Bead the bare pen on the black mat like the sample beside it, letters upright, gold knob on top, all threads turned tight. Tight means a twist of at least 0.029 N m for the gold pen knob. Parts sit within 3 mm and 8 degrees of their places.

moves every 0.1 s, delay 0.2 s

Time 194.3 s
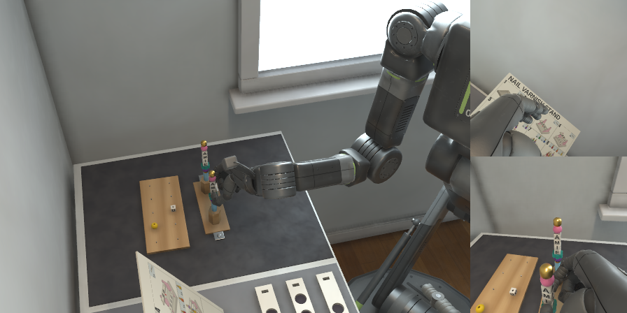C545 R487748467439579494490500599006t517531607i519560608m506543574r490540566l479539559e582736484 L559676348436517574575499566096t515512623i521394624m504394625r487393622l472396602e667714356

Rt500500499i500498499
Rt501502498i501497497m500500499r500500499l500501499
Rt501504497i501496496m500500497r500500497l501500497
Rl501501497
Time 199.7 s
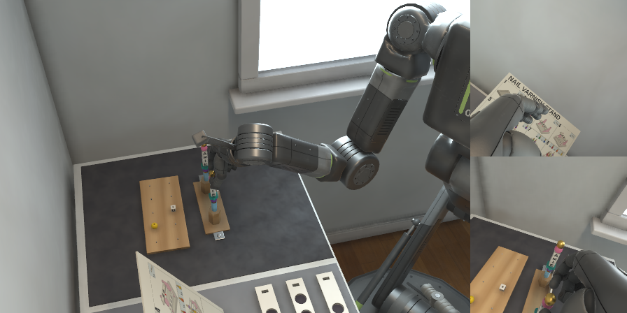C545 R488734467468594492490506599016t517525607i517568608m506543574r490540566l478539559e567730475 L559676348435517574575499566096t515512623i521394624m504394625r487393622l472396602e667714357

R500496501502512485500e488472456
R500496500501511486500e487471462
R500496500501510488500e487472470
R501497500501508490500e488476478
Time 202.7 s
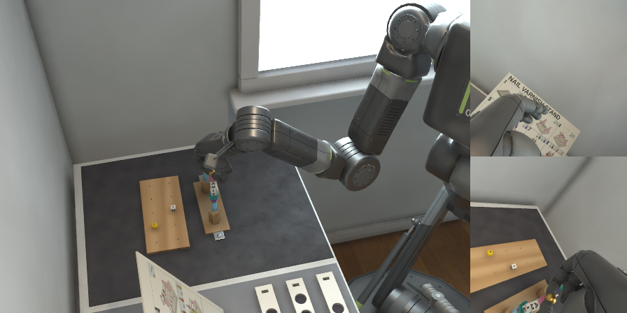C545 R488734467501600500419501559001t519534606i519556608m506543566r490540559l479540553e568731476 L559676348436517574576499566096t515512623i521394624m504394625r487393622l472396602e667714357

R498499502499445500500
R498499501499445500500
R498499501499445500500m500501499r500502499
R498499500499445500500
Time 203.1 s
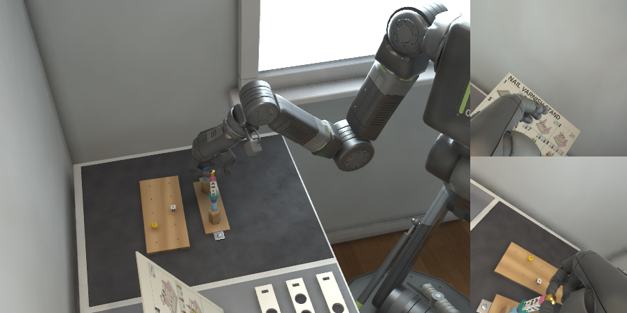C545 R488734467502600501401502484001t519534606i519556608m506544563r490541557l478541551e567733494 L559676348436517574576499566096t515512623i521394624m504394625r487393622l472396602e667714356

R499498500498446500500
R499498500498446500500
R498498500499445500500e463472528
R498498499499445500500e458461534
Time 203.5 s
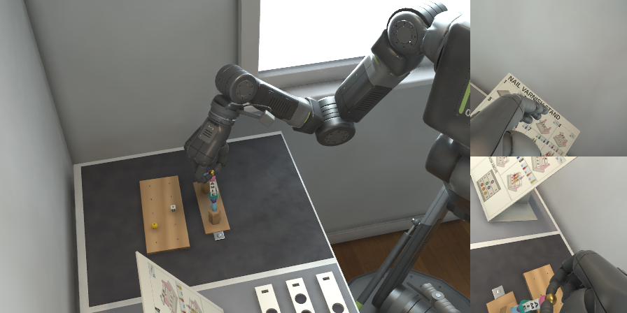C545 R488734467500600502442502419001t518534606i519556608m506545562r490543556l478541551e558728509 L559676348436517574575499566096t515512623i521394624m504394625r487393622l472396602e667714357

R500498499499445499500e455453533
R500498500499447499500e455449524
R500498500499454499500e461453513
R499498501499465500500e471463504
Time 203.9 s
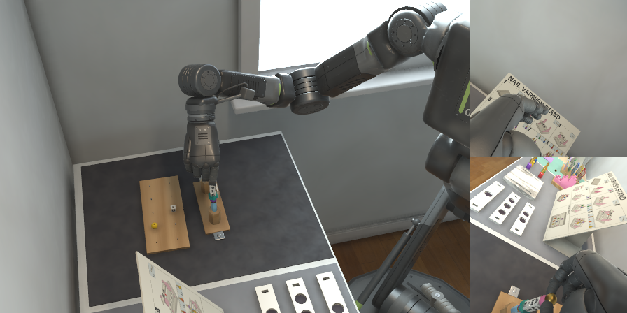C545 R488734466499600502517502401001t518534606i519556608m506545562r490543556l478541551e542713522 L559676349436517574575499566096t515512623i521394624m504394625r487393622l472396602e667713357

R500498501500480500500
R500498501500493500500
Rt500514493i503485491
Rt500509496i502489494l500501499
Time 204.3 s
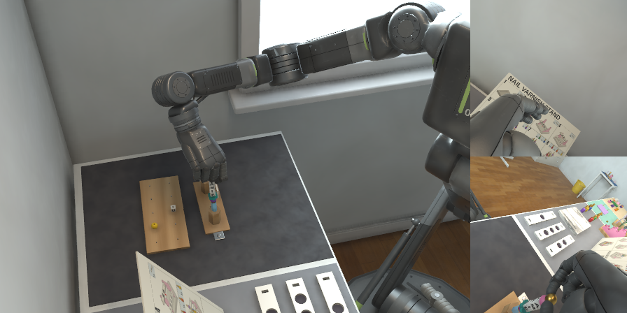C545 R488734466499600501563501423001t518534606i519556608m506545562r490543556l478541551e530699525 L559676348436517574575499566096t515512623i521394624m504394625r487393622l472396602e667713357

R500498500500500500500t500506497i502492496
R500498500
Rt500504498i501495498
Rt500500499i499499500l500499501
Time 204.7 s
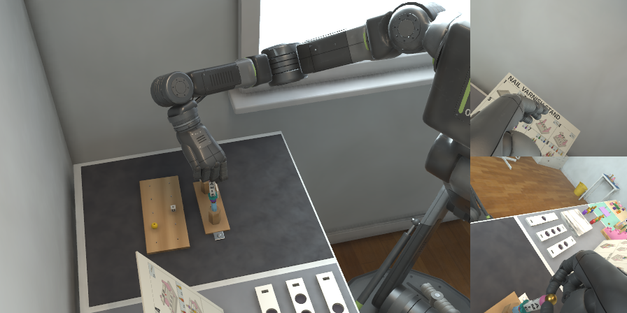C545 R488734466499600501564501423002t518534606i519556608m506545562r490543556l478542550e530699525 L559676349436517574576499566096t515512623i521394624m504394625r487393622l472396602e667713357

Rt500499500i499500500
Rt500498499i499501499
Ri500501499
Rt500497500i500502500
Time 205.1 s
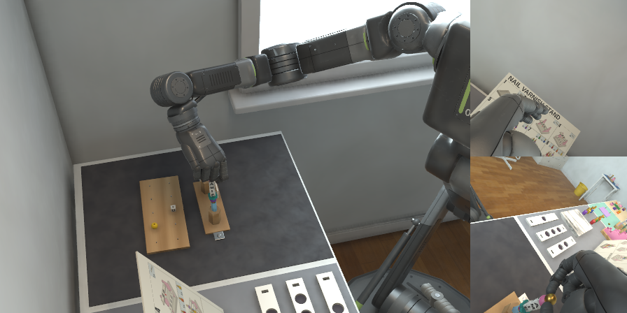C545 R487734466499600501564501423004t517533607i519558609m506545562r490543556l478542551e530699525 L559676349436517574576499566096t515512623i521394624m504394625r487393622l472396602e667713357

Rt500492502i499510500m500499504r500498503l501500501
Rt499494500i498512499m500498507r500499503l501497503
Rt500497500m500499508r500498506l501498505
Ri500502500m500500506r500500504l500499503
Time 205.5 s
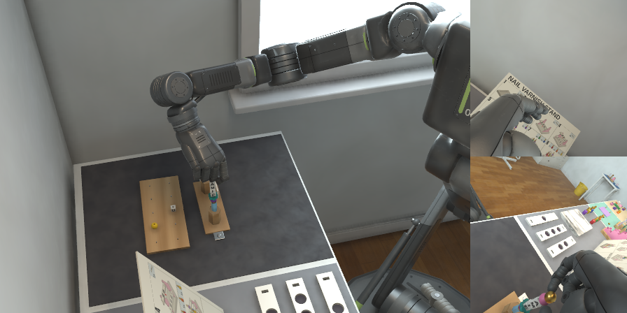C545 R487734466499600501564501423013t517526607i518565608m506544565r490542558l478541552e530699525 L559676349436517574576499566096t515512623i521394624m504394625r487393622l472396602e667713357

Rm500500504r500500502l500500502
Ri500498501m500500503r500500502l501500502
R501498500i500499500l501500502
Ri500499500r500500502
R501498500500511500500r500500502l500500502
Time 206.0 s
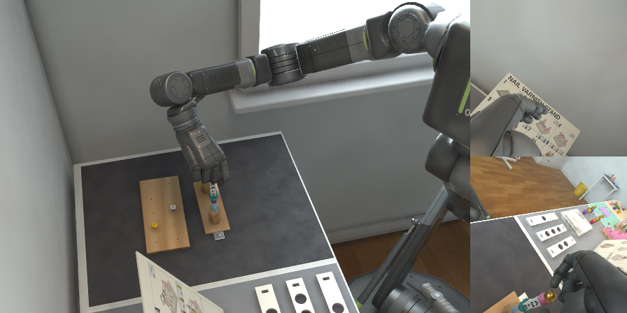C545 R487734466499600501564501423016t517525607i517569608m506543573r490541563l479539557e530699525 L559676349436517574575499566096t515512623i521394624m504394625r487393622l472396602e667713357

R501499500500532500500
R501500501500548500500
R501499502500553501500r500499501
R501499502500553501500
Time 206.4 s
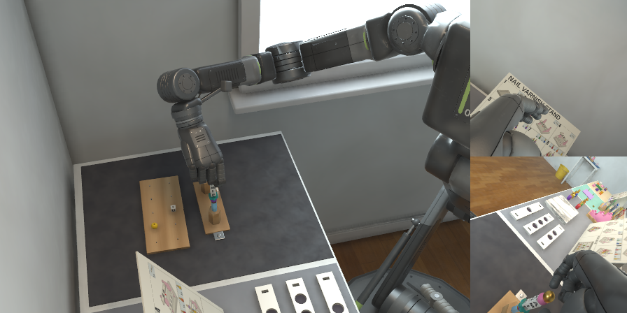C545 R487734466500600501539501408016t517525607i517569608m506543574r490541565l479539559e533700529 L559676348436517574576499566096t515512623i521394624m504394625r487393622l472396602e667713357

R501499501500554500500
R501499500500554500500e527518508
R501499500500554500500
R501499500500554500500e519525487
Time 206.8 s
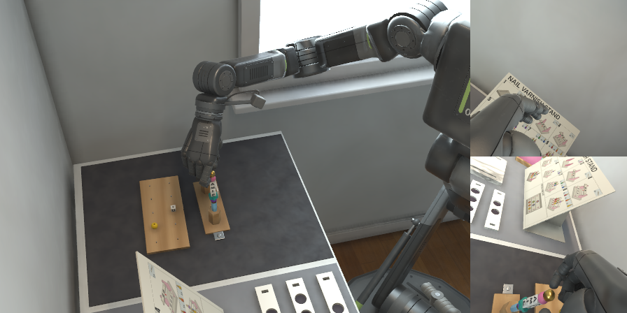C545 R487734467500600502465502406016t517525607i517569608m506543574r490540566l479539559e546704540 L559676349436517574576499566096t515512623i521394624m504394625r487393622l472396602e667713357

R501499500500553500500
R502499500500553500500
R502499500501554500500
R501499499501554500500
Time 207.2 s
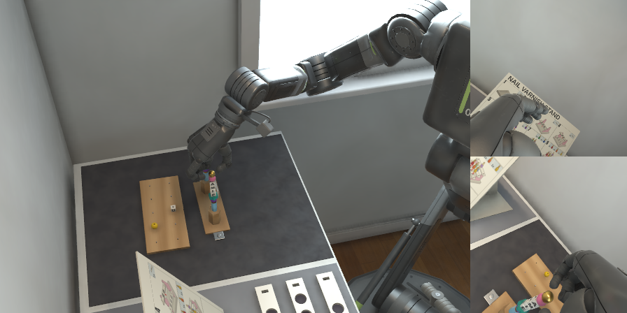C545 R487734467501600500410501456016t517525607i517569608m506543574r490540566l479539559e554714536 L559676349436517574576499566096t515512623i521394624m504394625r487393622l472396602e667713357

R501500499501554500500
R502500498501546499500
R502499498501532499500e496509459
R501499498501523500500e511516447
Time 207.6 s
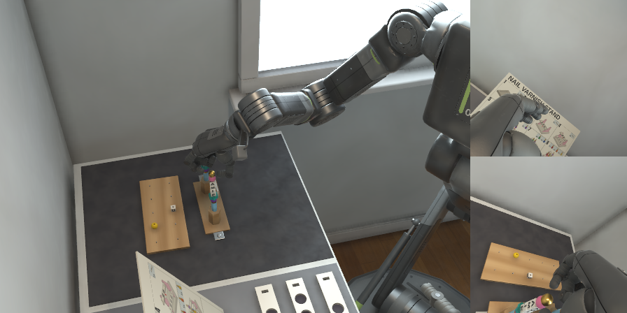C545 R488734468500600499405500531016t517525607i517569608m506543574r490540566l479539559e553723518 L559676349436517574575499566096t515512623i521394624m504394625r487393622l472396602e667714357

R501500500501519500500e522519437
R502500499500518499500e521512439
R502500499501518499500e514504449
R501499499501522499500e510498449
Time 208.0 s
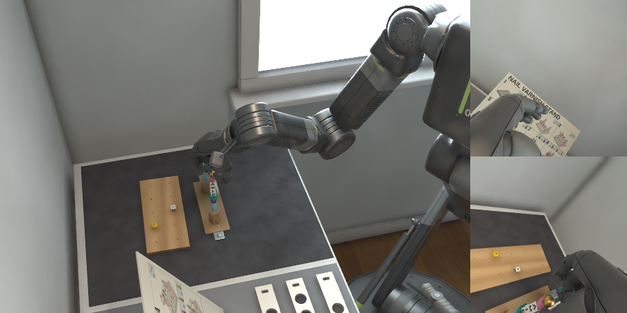C545 R488733467500600499421501561016t517525607i517569608m506543574r490540566l479539559e557729497 L559676348436517574575499566096t515512623i521394624m504394625r487393622l472396602e667714356

R502500500501527500500e509493446
R502498499499523503500
R502496499497514507500e510499482
R501496501496509512500
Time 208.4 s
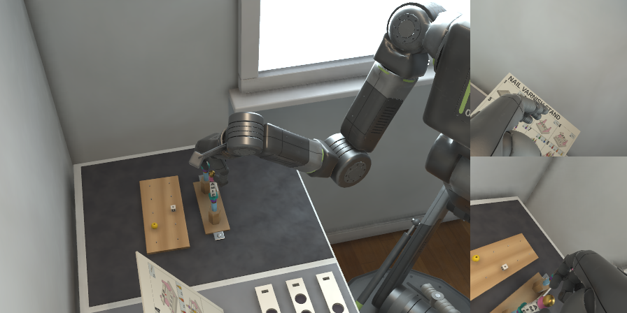C545 R488734467500600499445501584016t517525607i517569608m506543574r490540566l479539559e562729475 L559676348435517574575499566096t515512623i521394624m504394625r487393622l472396602e667714356

R502499501495508515500e516507503
R502502500495509516500
R501505500495509516500e518509512
R501506500495509516500e515508517
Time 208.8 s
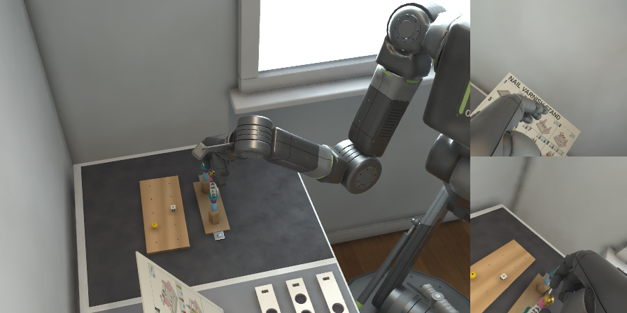C545 R488733467482598494458498591016t517525607i517569608m506543574r490540566l479539559e567729471 L559676348436517574576499566096t515512623i521394624m504394625r487393622l472396602e667714356

R501507501494509516500e514508521
R501507501494509516500e515507516
R500507501494509516500e515506514
R500507500495508514500e511505516
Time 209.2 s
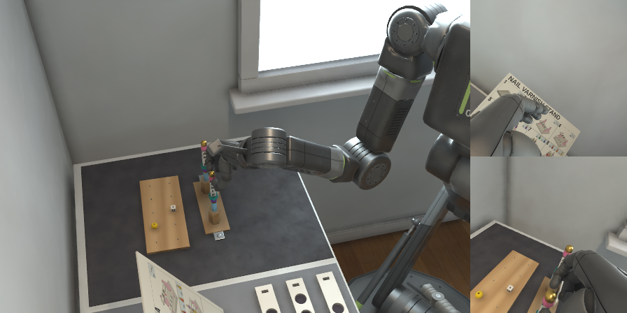C545 R488735466459591490471497596016t517525607i517569608m506543574r490540566l479539559e574733477 L559676348436517574576499566096t515512623i521394624m504394625r487393622l472396602e667714356

R500507500496507513500e510503515
R501514501497505509500e511503510
R501522500e509503511
R500523500e502502513
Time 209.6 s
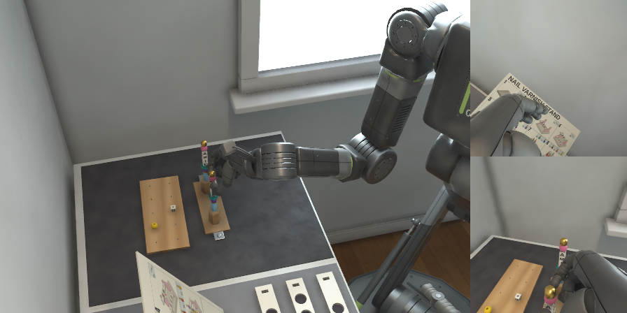C545 R487738466441580490482499598016t517525607i517569608m506543574r490540566l479539559e579735483 L559676348436517574576499566096t515512623i521394624m504394625r487393622l472396602e667714356

R500517501e499500513
R500510501e499500509
Re499500504
hold
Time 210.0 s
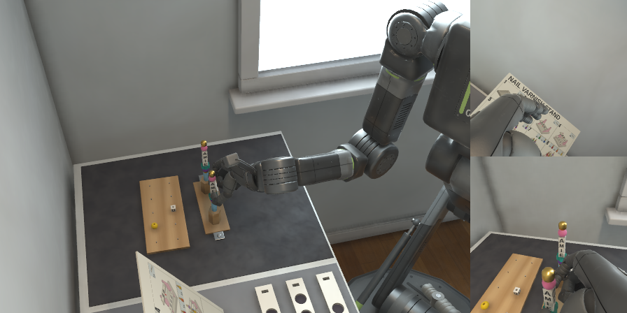C545 R487747466439579490483499599016t517525607i517569608m506543574r490540566l479539559e581736488 L559676348436517574575499566096t515512623i521394624m504394625r487393622l472396602e667714356

hold
Rt500504500i500496500
Rt500505500i500495500
Ri501495500
Ri501495500
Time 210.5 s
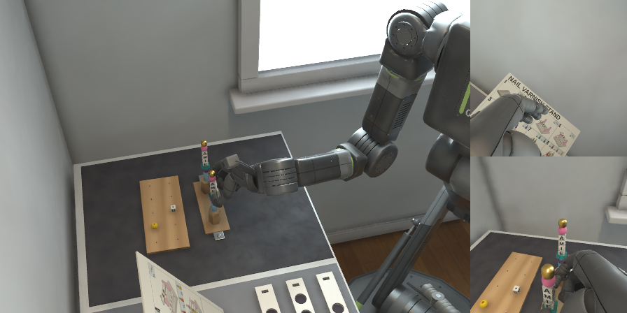C545 R487747466440579490483500599015t517526607i517568608m506543574r490540566l479539559e581736489 L559676348436517574575499566096t515512623i521394624m504394625r487393622l472396602e667714357

Rt500501500i501495500
Rt500502500i500495500
Rt500503500i500495500
Rt500504500i500495500
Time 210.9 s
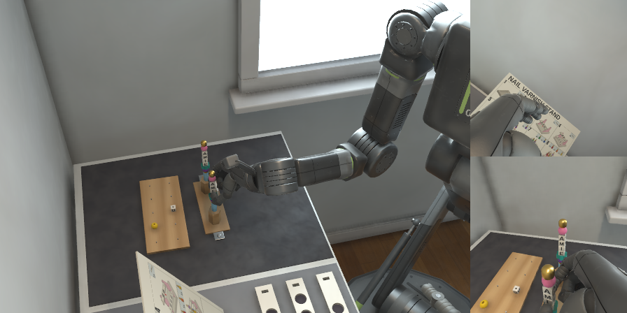C545 R487747466440579490483500599007t517531607i518561608m506543574r490540566l479539559e581736489 L559676348436517574575499566096t515512623i521394624m504394625r487393622l472396602e667714357

Rt500502500i500497500
Rt500501498i500498498
Rt501503497i501496497m500500497r500500497l500500498
Rt501505496i501494496l501500497
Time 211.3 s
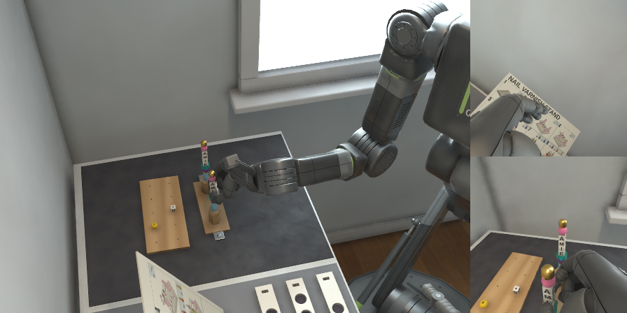C545 R487747466439579490483500599002t517533607i518557609m506543574r490540566l479539559e581736489 L559676348436517574576499566096t515512623i521394624m504394625r487393622l472396602e667714357

Rt501505498i501495497m500500497r500500497
R500499501499497500500t500506498i501493497m500500497r500500497l501501497e499500509
R500499501499494500500m500500497r500500497e498500517
R500499501500493500500m500500497r500500497l500501498e497500520
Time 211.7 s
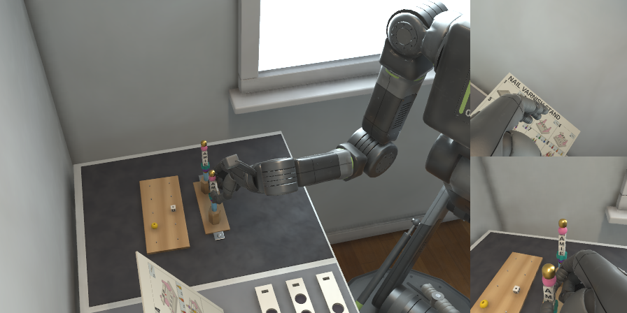C545 R487747466440579490483500599002t518534606i518557608m506544571r490540563l479539557e581736489 L559676348436517574576499566096t515512623i521394624m504394625r487393622l472396602e667714357

R500500501500493500500m500500497r500500497l500500498e497500520
R500500501500493500500e496499520
R500500501500493500500m500500497r500501498l500501498
hold
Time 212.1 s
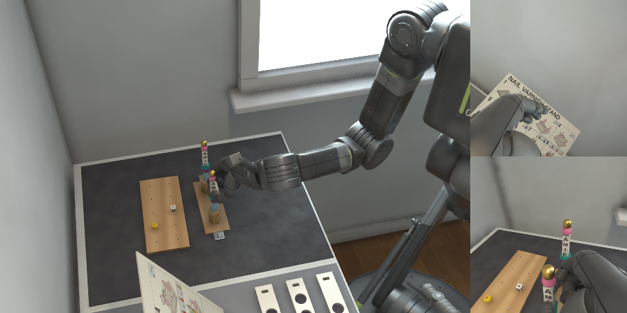C545 R487747466441579484474500597001t517534606i518556608m507544567r490540559l479540554e580736496 L559676348436517574576499566096t515512623i521394624m504394625r487393622l472396602e667714357

hold
Rm500501498r499501499l500501499
hold
hold
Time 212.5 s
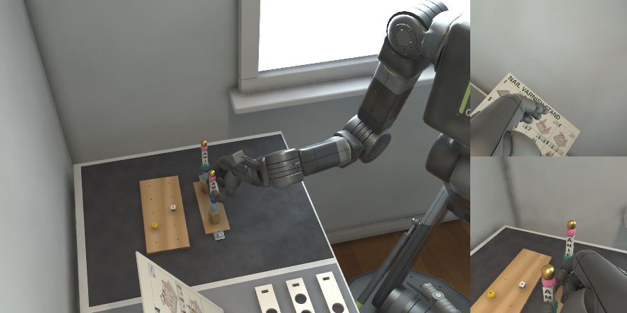C545 R487747466442579480468500595001t517534607i518556608m507544564r490541558l478541552e579735501 L559676348436517574576499566096t515512623i521394624m504394625r487393622l472396602e667714357

R500501500r500501499
hold
hold
hold
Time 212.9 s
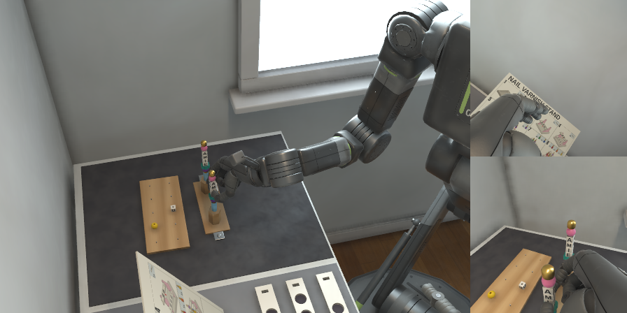C545 R487747466442579481468500595002t517534607i518556608m507545563r490542557l478542551e579735501 L559676348436517574576499566096t515512623i521394624m504394625r487393622l472396602e667714357

hold
hold
hold
hold
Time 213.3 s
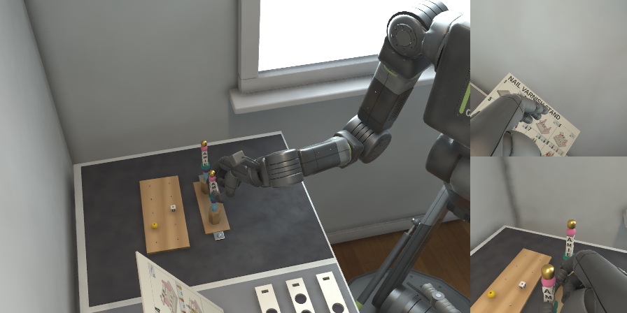C545 R487747466442579481468500595002t517534606i518556608m507545563r490542556l478542551e579735500 L559676348436517574575499566096t515512623i521394624m504394625r487393622l472396602e667714357

hold
hold
hold
hold
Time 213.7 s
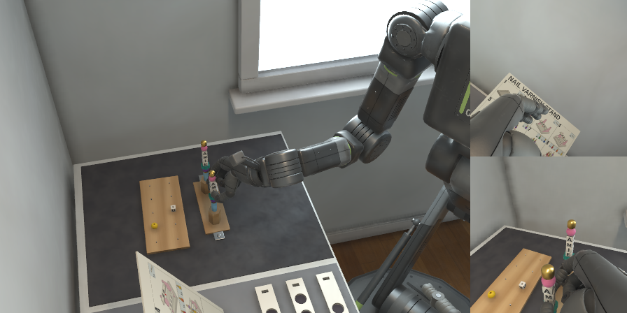C545 R487747466442579481468500595002t517534606i518556608m507545563r490542556l478542551e579735500 L559676348436517574575499566096t515512623i521394624m504394625r487393622l472396602e667714357

Rt501503499i501496498e497499504
Rt500501500i500499500e494499507
Rt500499500i500501500
Rt500498500i500502500
Rt500497500i500502500
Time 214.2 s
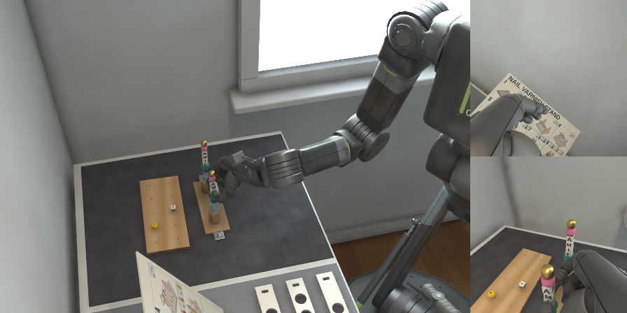C545 R487747466441579481469500595002t518534607i519557608m507545563r490542556l478542551e578735502 L559676348436517574575499566096t515512623i521394624m504394625r487393622l472396602e667714357

Rt500497500i500503500
Rt499493500i498509499m500499504r500498502l500499501
Rt499493501i498509499m500499506r500498506l500500503
Rt500497500i499507500m500500506l500499504
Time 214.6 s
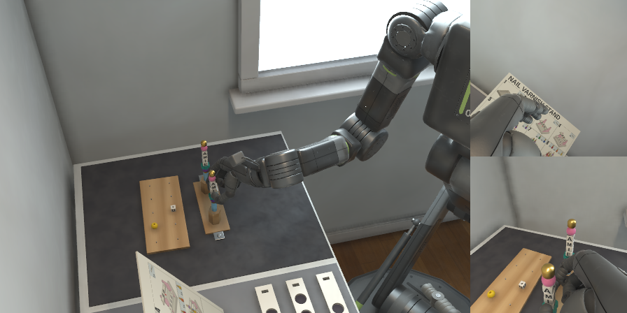C545 R487748466442579481468500595007t518530607i518559608m507545563r490542556l478542551e578735502 L559676348436517574575499566096t515512623i521394624m504394625r487393622l472396602e667714356

Rm500500506l501498506
Rt500501499i500501500m500500505r500500502e497499504
Rm500500504r500500502
R500499501r500500502l500500502e495498507
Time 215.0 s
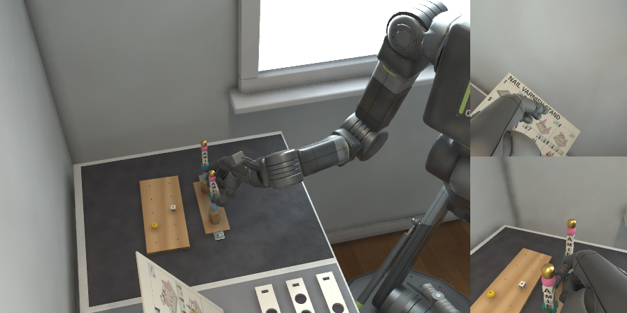C545 R487748466442579481468500595016t517525607i517569608m507544570r490540562l478540556e578735502 L559676348436517574575499566096t515512623i521394624m504394625r487393622l472396602e667714356

R500498501r500500502
R500495501r500500502
R500488500
R500480500
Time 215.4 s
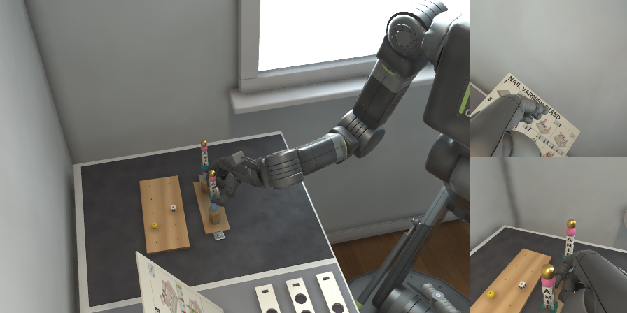C545 R487747466442579481469500595016t517525606i517569608m507544574r490540564l478539559e576734504 L559676348436517574575499566096t515512623i521394624m504394625r487393622l472396602e667714356

R500474500e495500490
R500474500501499498500
R501482500503498494500
R500490500505497490500
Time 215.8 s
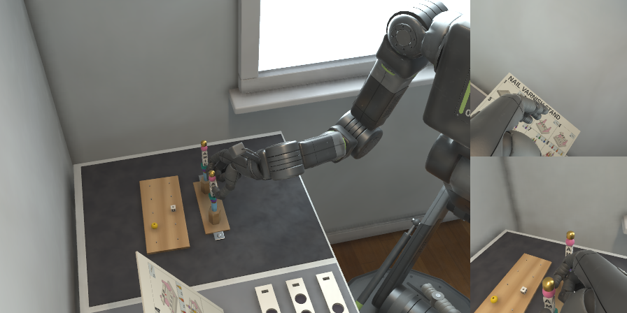C545 R487740466442579480468500595016t517525606i517569608m507544574r490540566l478539559e574734502 L559676348436517574575499566096t515512623i521394624m504394625r487393622l472396602e667714356

R500494500506495487500e485496487
R499495500506495485500e485496484
R500495500507495484500e484495483
R500495500507495484500e485495481
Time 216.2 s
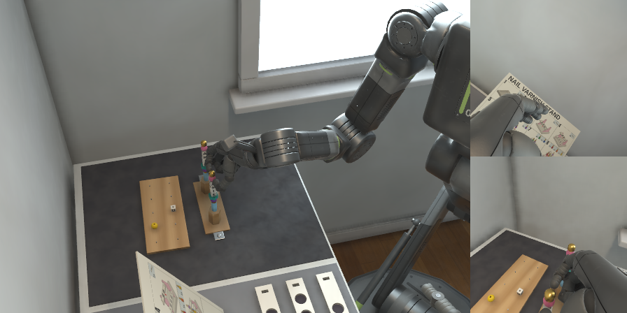C545 R487735466453587483464499593016t517525606i517569608m507544574r490540566l478539559e569733498 L559676348436517574575499566096t515512623i521394624m504394625r487393622l472396602e667714356

R499495500507494485500e492496470
R499495500507494485500e499496459
R500495500507495485500e501494455
R501495500507495485500e499492458
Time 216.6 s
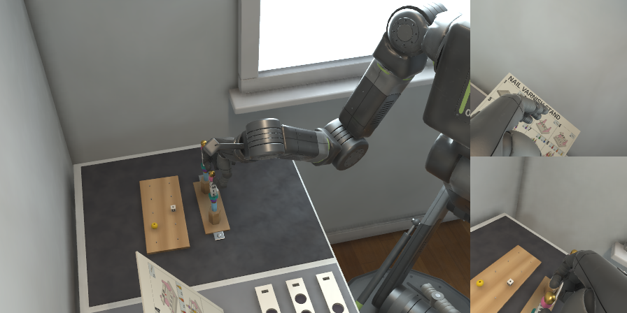C545 R488734467475596489457499590016t517525606i517569608m507544574r490540566l478539559e564731489 L559676348436517574575499566096t515512623i521394624m504394625r487393622l472396602e667714357

R501497500507495487500e497491467
R500499501505497491500e498493478
R500502501502499496500
R500504501
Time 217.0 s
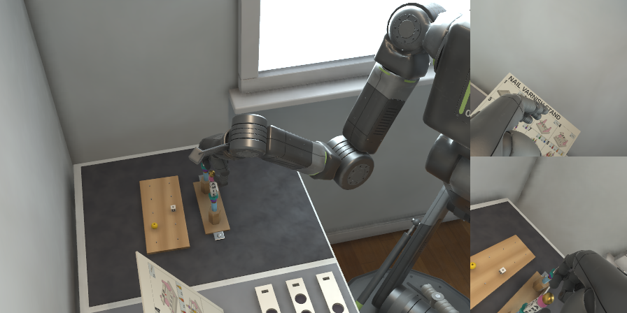C545 R489733467496600498450500587016t517525606i517569608m507544574r490540566l478539559e563728472 L559676348436517574575499566096t515512623i521394624m504394625r487393622l472396602e667714356

R500502501500500500500
R501500501
hold
hold
